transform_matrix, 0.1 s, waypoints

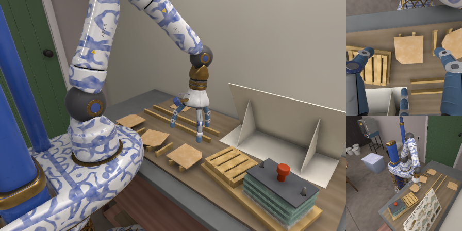R 354 -151 937, -16 0 -99, 56 82 -9, 136, tips 0 -76 147, 66 38 147, -66 38 147. Base. Camera -169 -596 1360, 61 64 -47, 71 -71 -4
matrix: -0.811 0.562 -0.161 0.354 0.570 0.821 -0.003 -0.151 0.131 -0.094 -0.987 0.937; gripper: 0.136; thumb: 0.000 -0.076 0.147; index: 0.066 0.038 0.147; middle: -0.066 0.038 0.147
base: 0.000 0.000 0.000

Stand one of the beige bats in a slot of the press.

matrix: -0.894 0.400 -0.200 0.352 0.408 0.913 0.006 -0.094 0.185 -0.077 -0.980 0.927; gripper: 0.137
base: 0.000 0.001 0.000
